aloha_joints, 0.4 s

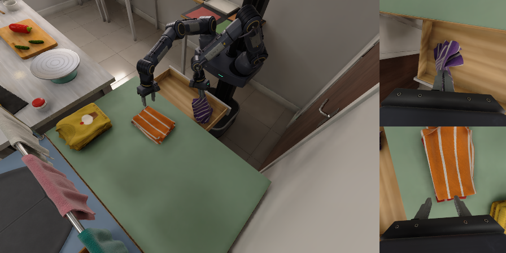R joints -8 75 11 26 -27 75 -75, 721 -90 897, 15 10 -98, 99 -1 15, 56. L joints -33 47 -12 98 -32 57 53, 452 100 875, 0 31 -95, 12 -94 -31, 3. Torso joints 496. Base. Camera 1110 486 1747, -43 -29 -86, -65 75 7
[-0.569, 0.820, -0.203, 1.708, -0.557, 0.993, 0.921, 0.03, -0.133, 1.301, 0.190, 0.449, -0.471, 1.305, -1.314, 0.51, 0.496, 0.000, 0.000, 0.000]

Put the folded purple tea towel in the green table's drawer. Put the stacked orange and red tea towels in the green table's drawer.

[-0.642, 0.992, -0.199, 1.610, -0.576, 1.034, 0.971, 0.02, -0.132, 1.299, 0.189, 0.452, -0.472, 1.299, -1.313, 0.51, 0.496, 0.000, 0.000, 0.000]
